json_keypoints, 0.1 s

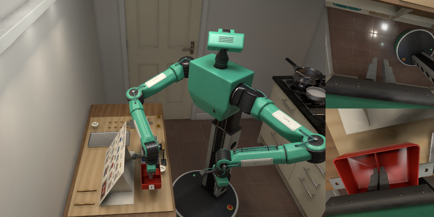R 588 53 127, 0 -1 -100, -56 -83 0, 2. L 439 397 242, 0 0 -100, -55 -83 0, 14. Base. Camera 1185 878 1308, -52 -64 -57, -78 62 2
{"right": {"points": [587.1, 53.4, 247.1, 593.8, 62.1, 127.1, 581.4, 43.5, 127.2]}, "left": {"points": [438.7, 397.4, 361.5, 429.4, 383.2, 241.5, 448.2, 411.5, 241.5]}, "base": [0.0, 0.0, 0.000]}

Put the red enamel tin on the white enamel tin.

{"right": {"points": [572.7, 17.1, 298.1, 578.1, 24.5, 178.1, 567.0, 7.9, 178.2]}, "left": {"points": [438.6, 397.3, 361.6, 429.4, 383.0, 241.6, 448.2, 411.3, 241.6]}}
